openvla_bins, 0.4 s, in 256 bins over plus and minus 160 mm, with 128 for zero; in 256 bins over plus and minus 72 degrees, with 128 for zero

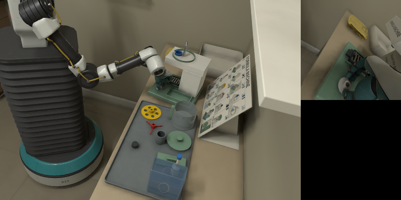R 55 -78 1320, -1 74 67, 45 -60 67, 25, tips 15 27 125, 24 67 125, 6 67 125, -10 40 66, -21 39 59. Base. Camera 1633, 11 -74 -67

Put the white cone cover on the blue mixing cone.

128 129 129 128 128 128 40 128 131 127 128 125 128 128 124 128 128 128 128 128 128 129 128 128 128
